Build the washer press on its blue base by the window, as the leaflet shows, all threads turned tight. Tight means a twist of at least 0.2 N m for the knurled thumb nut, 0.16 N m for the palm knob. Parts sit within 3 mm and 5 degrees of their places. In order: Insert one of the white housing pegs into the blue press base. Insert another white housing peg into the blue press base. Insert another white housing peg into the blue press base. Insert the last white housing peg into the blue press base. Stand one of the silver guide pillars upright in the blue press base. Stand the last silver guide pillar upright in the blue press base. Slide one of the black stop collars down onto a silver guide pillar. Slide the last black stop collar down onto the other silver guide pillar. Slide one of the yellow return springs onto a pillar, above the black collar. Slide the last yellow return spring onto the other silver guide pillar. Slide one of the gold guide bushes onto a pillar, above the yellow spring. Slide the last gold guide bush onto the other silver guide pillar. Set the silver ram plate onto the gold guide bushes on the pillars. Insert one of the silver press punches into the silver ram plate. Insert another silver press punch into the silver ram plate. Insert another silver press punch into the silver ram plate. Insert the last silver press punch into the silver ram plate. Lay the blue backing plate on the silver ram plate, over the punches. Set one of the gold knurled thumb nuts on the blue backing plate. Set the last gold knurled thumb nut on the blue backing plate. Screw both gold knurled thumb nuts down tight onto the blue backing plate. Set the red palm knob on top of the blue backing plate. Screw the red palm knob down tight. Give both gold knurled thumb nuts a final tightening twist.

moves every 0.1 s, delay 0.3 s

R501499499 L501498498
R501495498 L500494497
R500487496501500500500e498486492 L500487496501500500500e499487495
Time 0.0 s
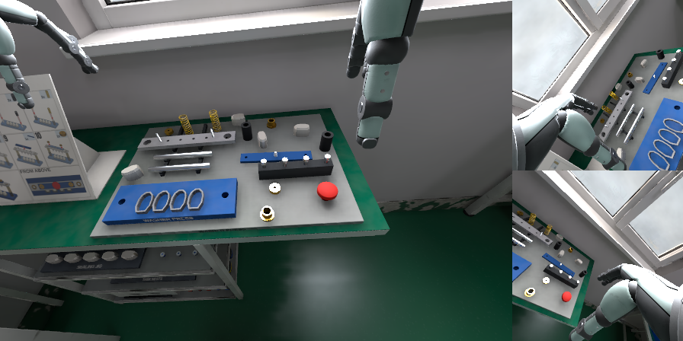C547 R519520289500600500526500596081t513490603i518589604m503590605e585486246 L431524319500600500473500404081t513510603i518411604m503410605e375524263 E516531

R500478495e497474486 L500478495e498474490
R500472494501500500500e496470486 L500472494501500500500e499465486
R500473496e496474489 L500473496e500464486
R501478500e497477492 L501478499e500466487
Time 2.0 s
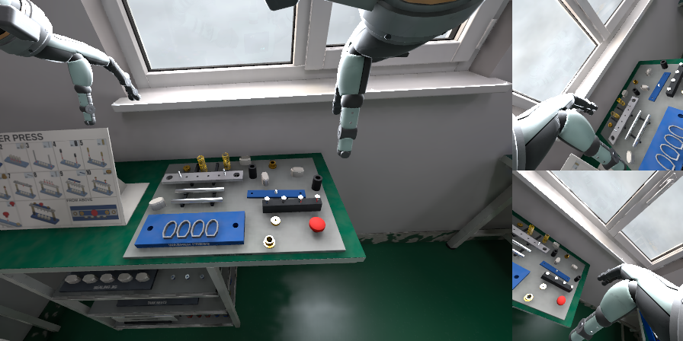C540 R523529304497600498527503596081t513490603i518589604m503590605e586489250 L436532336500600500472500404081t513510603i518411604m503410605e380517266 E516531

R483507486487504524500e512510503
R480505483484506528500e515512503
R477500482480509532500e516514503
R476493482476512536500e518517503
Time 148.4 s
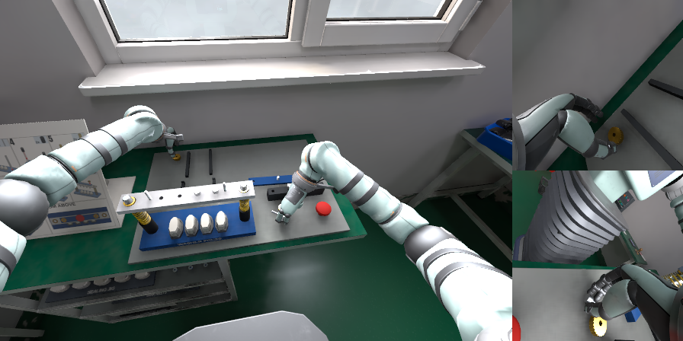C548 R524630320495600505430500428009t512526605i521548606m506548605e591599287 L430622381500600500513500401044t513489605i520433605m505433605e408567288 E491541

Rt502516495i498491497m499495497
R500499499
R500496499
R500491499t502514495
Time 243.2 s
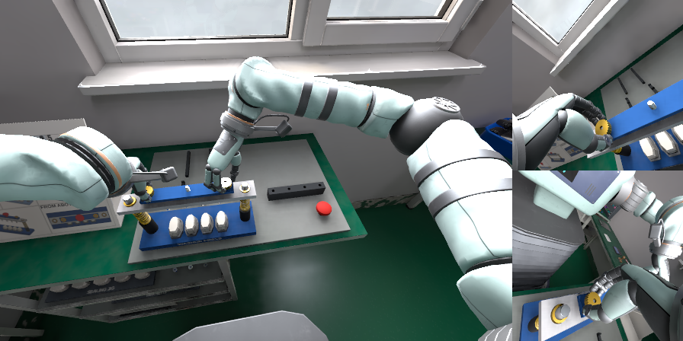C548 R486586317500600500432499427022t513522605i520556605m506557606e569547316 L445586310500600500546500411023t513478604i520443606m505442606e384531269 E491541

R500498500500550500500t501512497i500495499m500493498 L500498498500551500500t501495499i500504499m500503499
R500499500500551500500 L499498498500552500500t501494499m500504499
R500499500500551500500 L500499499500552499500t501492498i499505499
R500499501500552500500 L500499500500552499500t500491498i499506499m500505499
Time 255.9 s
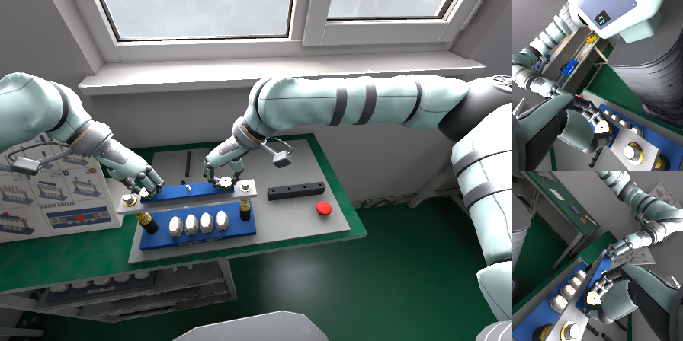C548 R485586318500600500401500487018t513524604i520553605m505555605e581537313 L445586311500600500401500517018t514476604i520447605m506445605e377547261 E491541

L502498499500507500500
Rt500515495i499492498m500492497
hold
Lt499478492i499511497m499511495
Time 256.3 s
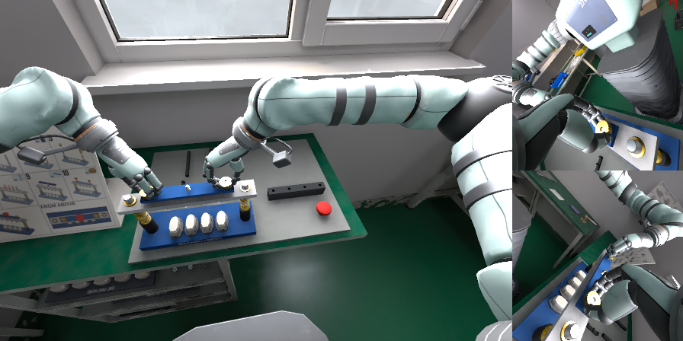C548 R485586318500600500401500487019t513524604i520554605m505556605e580537313 L444586311500600500407500537018t514476604i519446605m506445605e379548265 E491541

Rt500516495 L501498499500498500500t499491498i500504499m500504499
Rt500518494i499491497m499491497 L502498499500496500500t500501500i500499500m500499500
Rt500519493m499490496 L502499499500494500500t500501500
Rt500520493i499490497 L501499499500491500500t500501500i499498500m500498500
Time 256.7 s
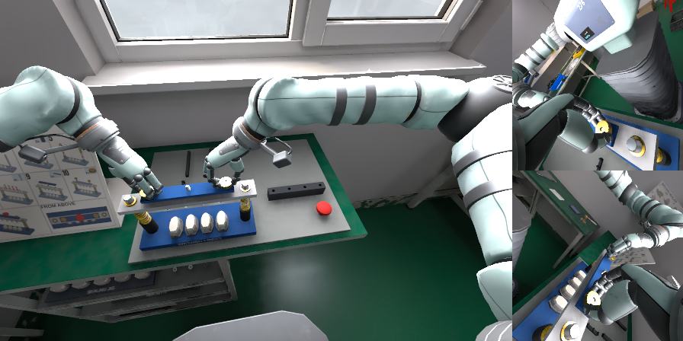C548 R485586318500600500401500487018t513524604i520554605m506555605e581537313 L445586311500600500407500538018t514476604i519446605m505445605e380548266 E491541

Rt500514496i499493498m500492497 L501499498500477500500t500501500i500497500m500497500
Rt499513496m500493497 L501499498500463501500t500504500i500495500m500495500
Ri499494498m500493498 L501498498500457500500t500504500i500495500
Rt499512497 L501498499501456500500t499503500i501497500m500497500
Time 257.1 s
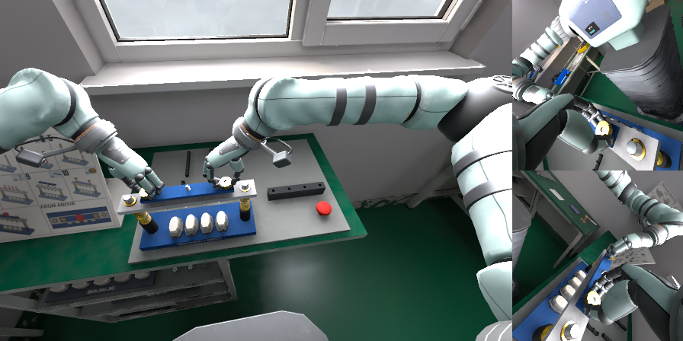C548 R485586318500600500401500487018t513524604i520554605m505555605e580537313 L445586311500600500404500529023t514479604i519444605m505444605e378548264 E491541

L501499499501455500500
Rt500514496i498493498m500492497 L502498500500455499500
Rt500516495i498492498m500491497 L502498500500456499500
Rt500518494i498491497m500491496 L501498499500458500500i500499500
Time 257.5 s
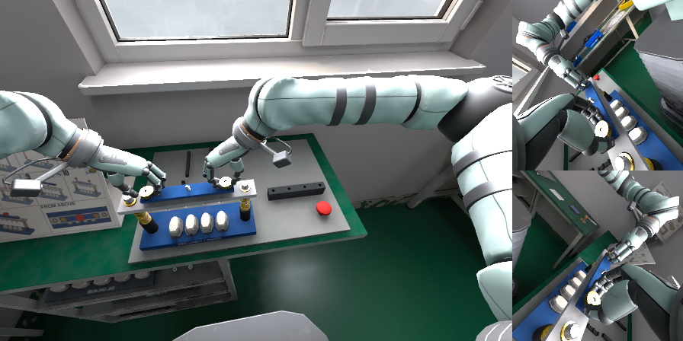C548 R485586318500600500401500487019t513524604i520554605m505556606e581537313 L445586311499600500405499467031t514483604i519439605m505439605e373543253 E491541

Rt500512496i499494498m500493497 L501498500500472500500
Rt499511497m500494498
L501499499500498500500
Rt499512496i499493498
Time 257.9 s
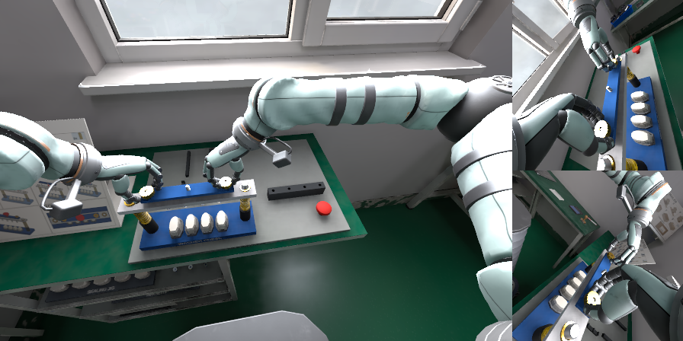C548 R485586318500600500401500487018t513524604i519554605m506555606e580538313 L445586311500600499446499416032t513483604i520439605m505438605e372537249 E491541

hold
Lt500498500i500502500m500503500
Rt500516495i499492498m500491497 Lt500492500i500507500m500508500
Rt501519494i499490497m499489496 Lt500494500m500506500
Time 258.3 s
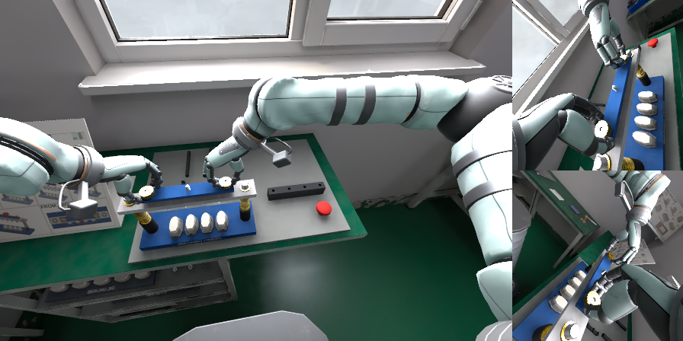C548 R485586318500600500401500487019t513524604i519554605m506556606e580537313 L445586311500600499454500411033t513483604i520438605m505438605e372537250 E491541

Rt501522492i499488496m499488495 Lt500492499i499503500m500504499
Rt501521492i499489496 Lt501484495i499506498m500507496
Rt500515496i499492498m500492497 Lt502476491i499510497m499511495
L501498499500501500500t501482493i499507497m499509496
Rt500516495m500491497 L501498499500512500500t501480493i499510497m499512496
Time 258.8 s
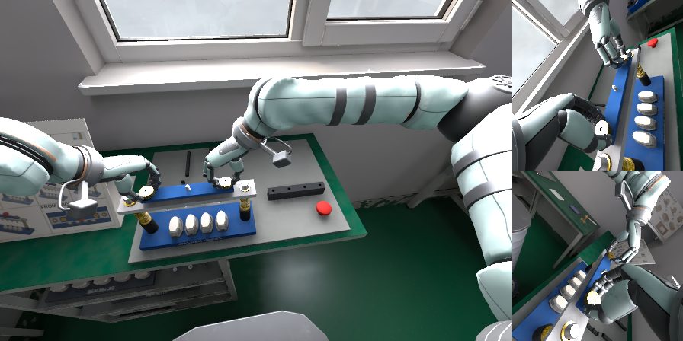C548 R485586318500600500401500487018t513524604i520553605m505555605e580537313 L445586311500600499454499411021t513477604i520444605m506443605e372537250 E491541

Rt500517494i498492497 L501498500501524500500t500481494
Rt500515495m500492497 L501498500501529500500t499482494i499509498m500511496
Rt500514495i498493497 L501498499500530500500t498480493
L501498499500530500500t498477491i498510497m501512495
Rt500517495i499492498m500491497 L501498499500529500500t498474489i498511496m501513494
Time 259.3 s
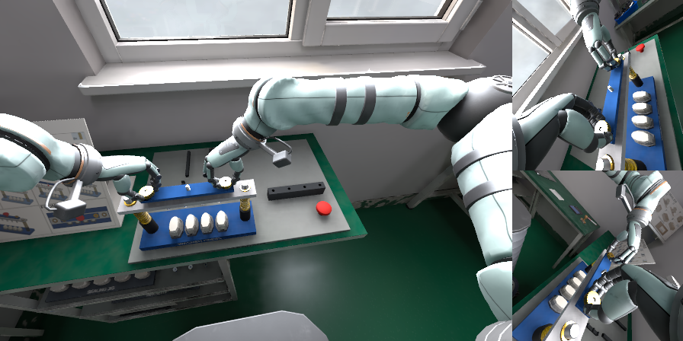C548 R485586318500600500401500487018t513524604i520554605m505556606e580537313 L445586311500600500439500421018t516476604i520445605m504445605e371538249 E491541

Rt500516495m500492497 L502498499500519500500t498473488i498512496m501514494
Rt499514496i499493498m500493498 L502498499501508500500
Rt500516495
Rt500517494i499492497m499492497
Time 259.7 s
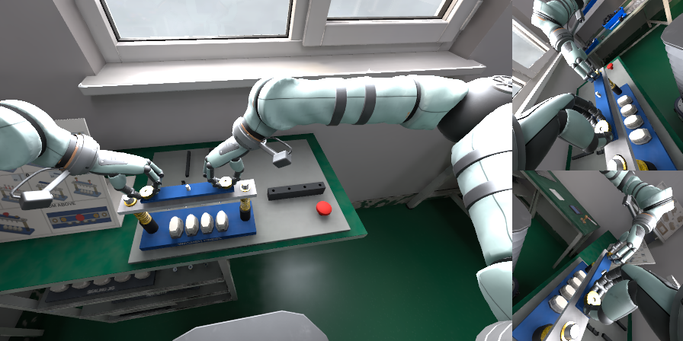C548 R485586318500600500401500487018t513524604i519554605m506555605e581537313 L445586311500600499411500455018t516476604i520446605m504445605e372541251 E491541

Rt500518494m499491497
L502498499500501501500
L502498499500510501500t496473488
L502498499500520501500
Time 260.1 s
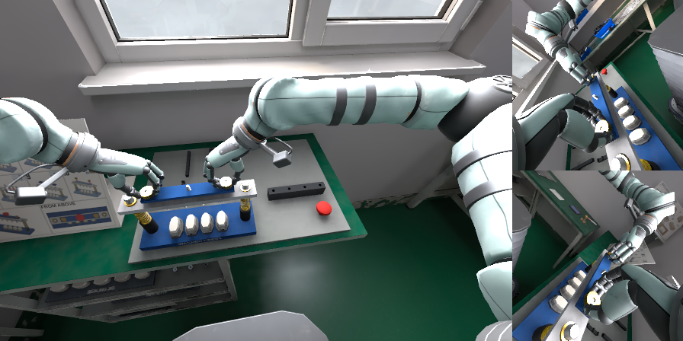C548 R485586318500600500401500487018t513523604i520553605m506555606e581537313 L445586311501600500408501461018t516475604i520446605m505445605e372542251 E491541

L502498499500525500500e507506516
L502498499500525500500
L502498499500516501500
L502498498500506501500
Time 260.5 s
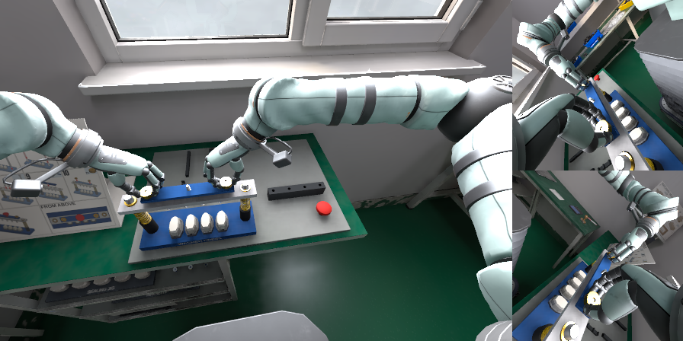C548 R485586318500600500401500487018t513523604i520553605m505555606e581537313 L445586311500600500402500480018t516475604i520446605m505445605e373543254 E491541

Rt500515495i499494498m500493497 L502498498
Rt499513497i499495499m500494498 Lt495473488m500513494
Rt499512497 L502498499500502500500
L502498499500510501500
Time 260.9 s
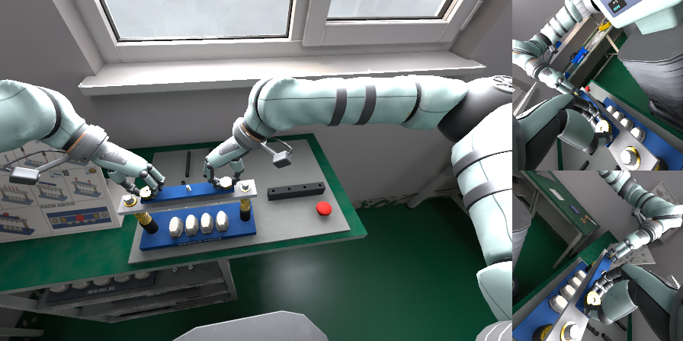C548 R485586318500600500401500487018t513523604i520553605m505555606e581537313 L445586311500600500400500499018t516475604i520446605m505445605e375545258 E491541

Rt499514496 L502498499501520501500
L502498499501525501500
L502498499500525501500
Rt500516495i499494498m500494497 L502498499500516501500t494473488i499509497
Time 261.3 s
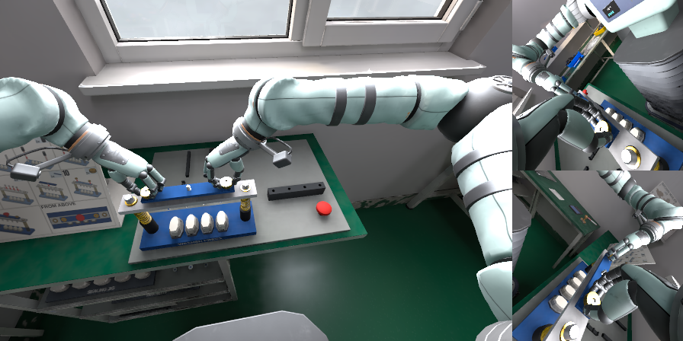C548 R485586318500600500401500487019t513523604i520553605m505555606e581537313 L445586311500600500401500510017t515475604i520447604m504445605e376545259 E491541

R501499498m500493497 L502498499500506500500
hold
Rt500517494i499494498
Rt500518494 Lt496478492i499507498m500510496
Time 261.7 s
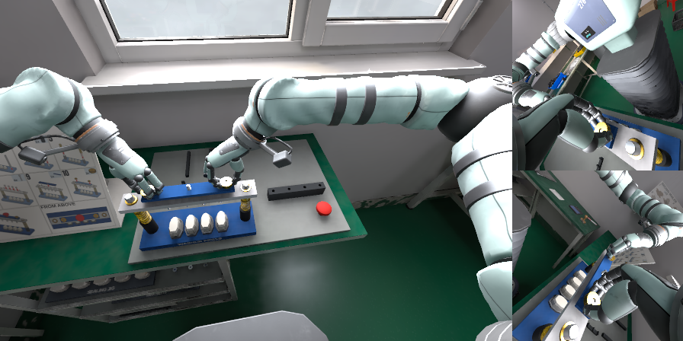C548 R485586318500600500401500487018t513523604i520553605m505555605e580537313 L445586311500600500407500537016t516475604i519448604m504446605e379547265 E491541

L502498499500499501500t497491497i500503499m500504498
Ri499493498 L502498499500497501500t500501500i500499500m500499500
Rt500518494m500492497 L502499499500494501500t499501500i500499500
L502499500500490501500t499501500i500498500m500498500
L502498500501478501500t498501500i500497500m500497500
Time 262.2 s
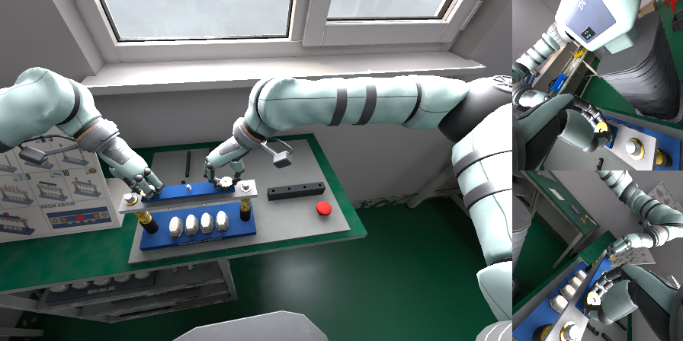C548 R485586318500600500401500487018t513523604i520553605m506555605e581537313 L445586311501600500407501537016t516475604i520448604m504446605e379547265 E491541

L502498500501463501500t498504499i500495500m500495500
L501499499500457500500t497505500i500494501
L501499499500456499500t496504500m501497501
L501499500500455500500t497502500
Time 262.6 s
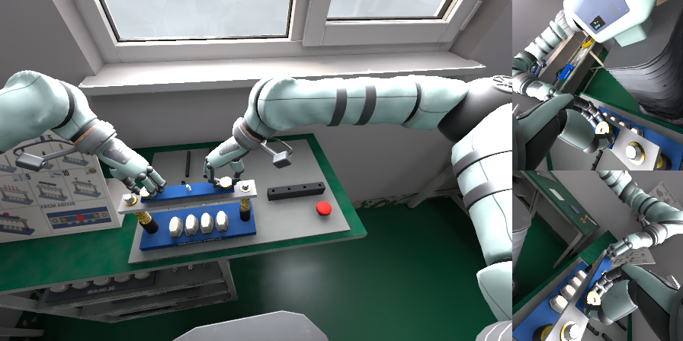C548 R485586318500600500401500487018t513524604i520553605m506555605e580537313 L445586311500600500402500517023t517479604i520446604m504443605e377546262 E491541

L501498500500455500500t499500500i500498500
L501498500501456500500
L501498500501458500500
L501498500500472499500
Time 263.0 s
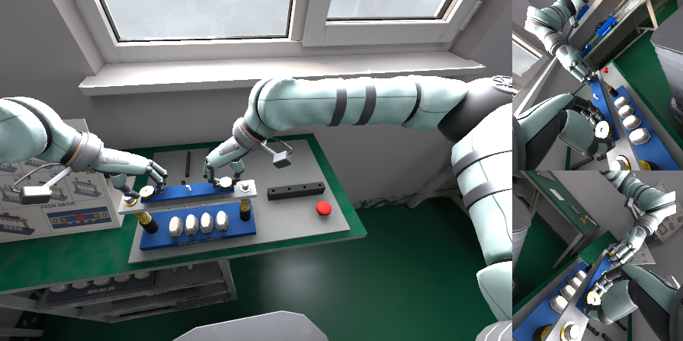C548 R485586318500600500401500487018t513524604i520553605m506555605e581538313 L445586311499600499413499451032t513484604i520440605m505439605e372540251 E491541

hold
L500498499500498500500
hold
hold
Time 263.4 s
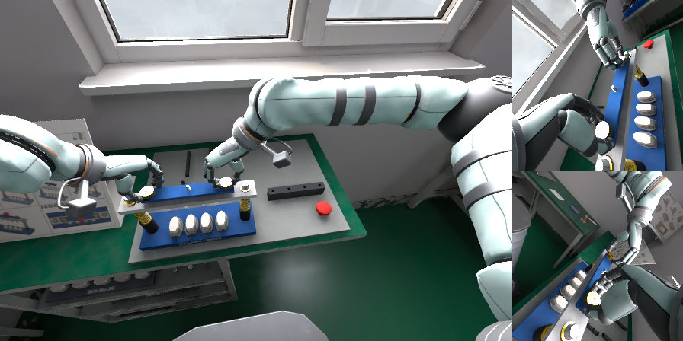C548 R485586318500600500401500487018t513524604i520554605m506555605e580538313 L445586312500600499453500412033t513483604i520438605m505439606e372536251 E491541

L501499498
L500499497
hold
hold
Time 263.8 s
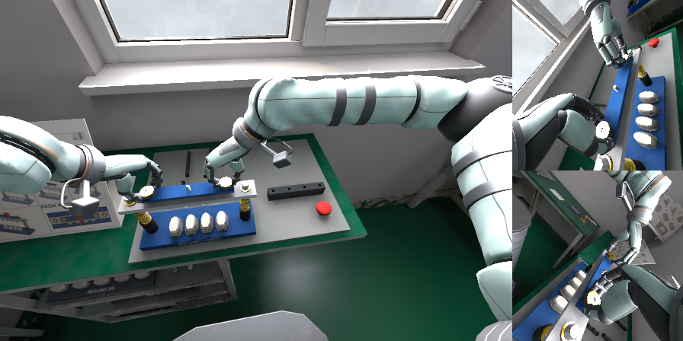C548 R485586318500600500401500487018t513524604i520554605m506555605e580538313 L445586312500600499454500411033t513483604i520438605m505439606e372536250 E491541

hold
Lt500495500i500505500m500506499
Lt500489500i500511500
Li500508500m500505500
Lt500499500i500505500m500505500
Lt501491497i499505498m500505498
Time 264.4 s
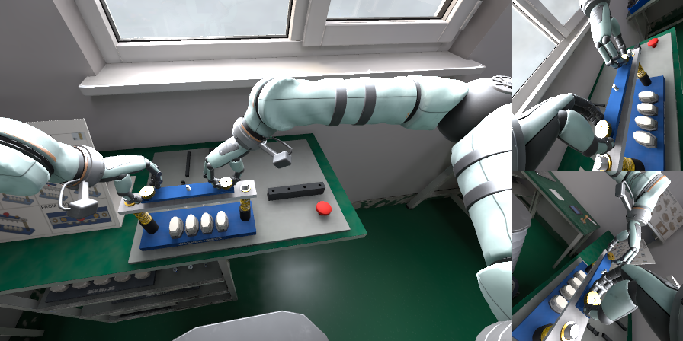C548 R485586318500600500401500487018t513524604i520554605m506555605e580538313 L445586311500600499454500411030t513482604i520439605m505440605e372536250 E491541

Lt502479492i498510496m500509495
Lt503470487i498514494m499513493
L501498499i498514495m499512495
L501498499500509500500t502472488i498515495m500514495
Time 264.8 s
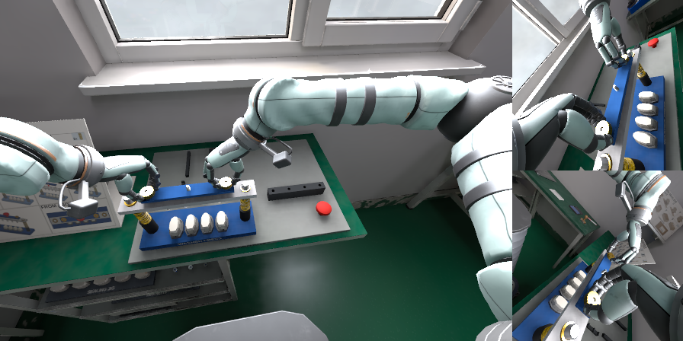C548 R485586318500600500401500487018t513524604i520554605m506555605e580538313 L445586311500600499454500411020t513478604i520445605m505445605e372536250 E491541

L501498499500523500500
L501498499500533500500t500473488
L501498499500536500500
L502498499501529500500
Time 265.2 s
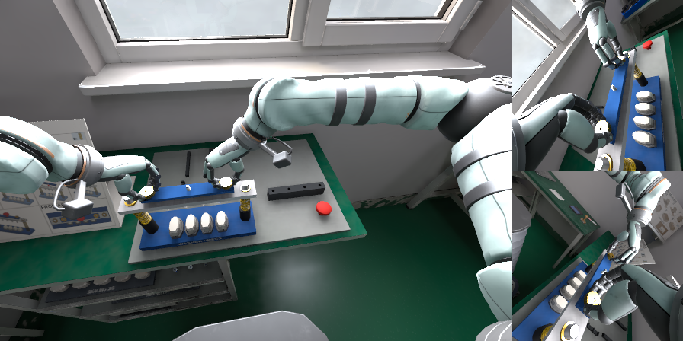C548 R485586318500600500401500487018t513524604i520554605m506555605e580538313 L445586311500600499445499416018t516476604i521446605m505445605e372536249 E491541

L503498499501514500500
Lt495472488i497517494m500510495
L502498498
hold
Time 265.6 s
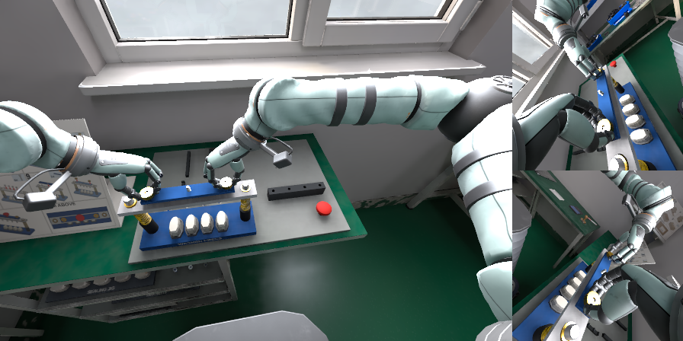C548 R486586318500600500401500487018t513524604i520553605m506555605e581537313 L445586311500600500415500448018t519476604i521445605m505448605e372539250 E491541

L502498498500509500500
L502498498500524501500t493472488i497516494m500509495
L502498499500526501500
L502498499500514500500e503503508
hold
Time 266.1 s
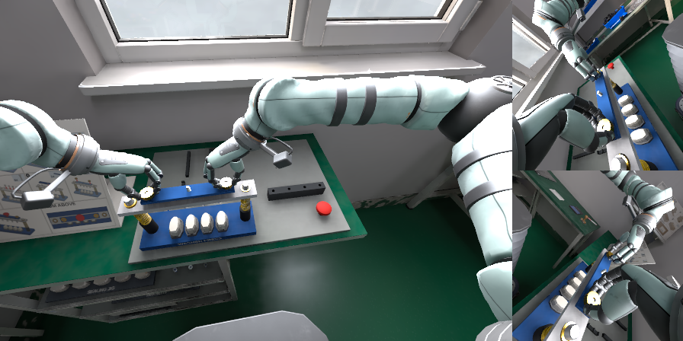C548 R485586318500600500401500487018t513524604i520553605m506555605e581537313 L445586311500600500412500453018t519476604i521445605m505448605e372540250 E491541

Lt492472488i498517494
hold
hold
Lt491472488
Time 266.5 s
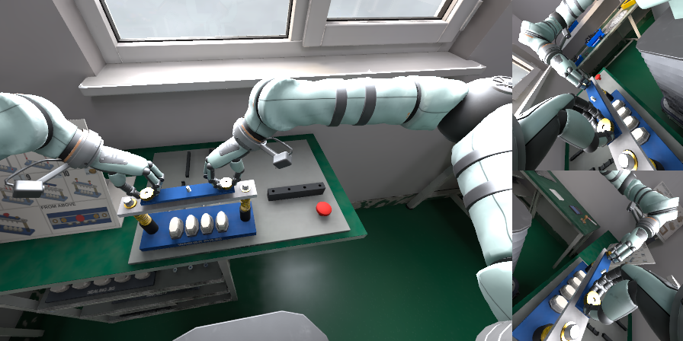C548 R485586318500600500401500487018t513524604i520553605m506555605e581538313 L445586311500600500403500474018t518476604i519444605m505448604e373541253 E491541

L501498499500500500500t496485496i500509498m500504498
L501498499500498501500t501500500i500501500m500501500
L501498498500495501500t501501500i500499500m500499500
L502499497500493500500t500501500i499498500m500498500
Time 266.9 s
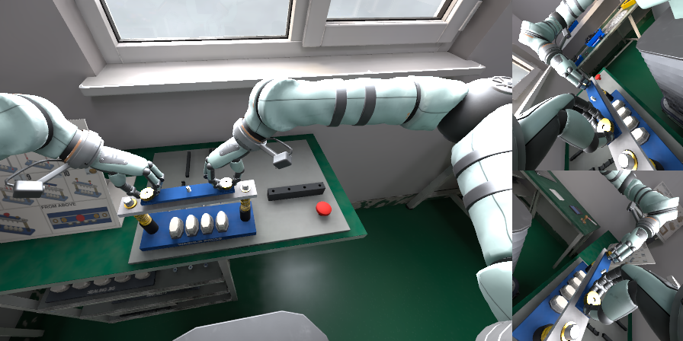C548 R485586318500600500401500487018t513524604i520553605m506555605e581538313 L445586311500600500403500474018t517476604i519444605m505448604e373541253 E491541

Rt500515495i499494498m499493498 L501499497500483500500t500501500i500498500m500497500
Rt500513496i499495498m499494498 L500499497500467501500t500502500i500497500m500497500
Rt499511497m499495499 L501499496500456501500t498505500i500496500m500492500
Rm500494498 L502498496500453500500t497504500i501497500m501492500
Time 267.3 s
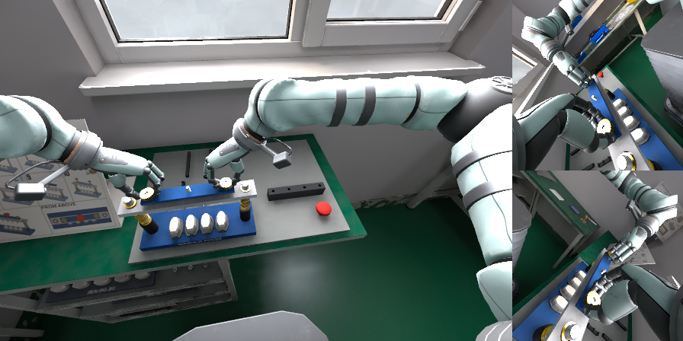C548 R485586318500600500401500487018t513524604i520553605m506555605e580538313 L445586311500600500406500467022t518479605i519443606m505447605e372541252 E491541

Rt500512497 L502497498501463499500t496502500m501494500
Rt500513496m500493497 L502498500501483500500
L501499500500496500500m500501500
Rt500514496 L501498499
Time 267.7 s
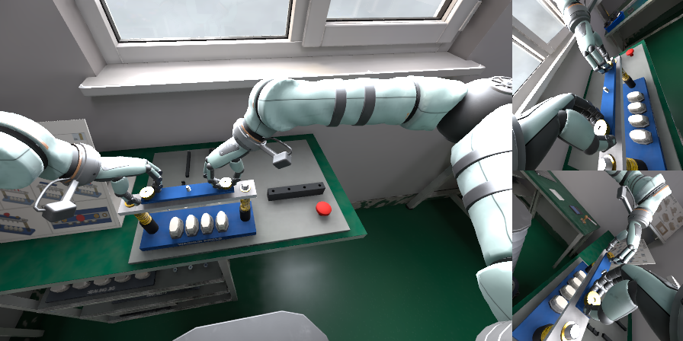C548 R485586318500600500401500487019t512524604i520554605m505556606e580538313 L445586310500600499441499419032t516483605i519439606m505439605e372535249 E491541

Ri499493498
Rt500516495m500492497 L501498500t499494500i500507499m500504500
L500499502t499489500m500509501
Rt501517494i499492498 L500499502500507500500t500495500i500506500m500511500
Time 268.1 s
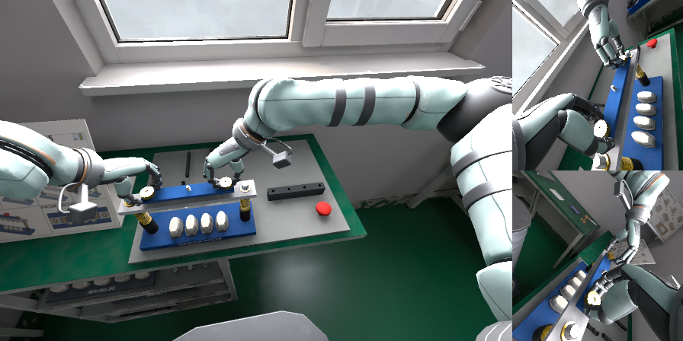C548 R485586318500600500401500487019t512524604i520554605m505556605e580538313 L445586310500600500454500411033t513483605i520438606m505437605e372535249 E491541

Rt501519493i499491497m499490496 L500499500500519500500t500496500i500504500m500505500
Rt501521492i499490497m499489496 L500499499500527500500t500500499i500505500m500499499
Rt500518493m499490496 L501499499500530500500t499492498i500502499m500505498
Rt500514496i499493498m500492498 L501498499501531500500t500481494i499507497m499511496
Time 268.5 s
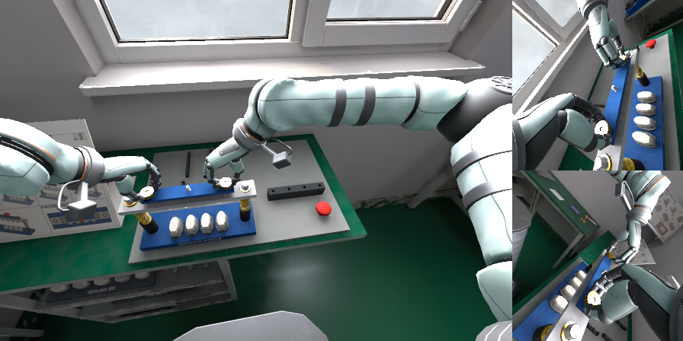C548 R485586318500600500401500487018t513524604i520554605m506556605e580538313 L445586311500600500450500413021t513477605i520444605m506444606e372535249 E491541

L500498499501530500500t501470488i498512495m499516494
Rt500514496 L501498499500523500500
Rt500516495m500491497 L501498499500512500500t497471487i498513495m500516492
Rt500517494i499492498 L501498499t494472488m501515493
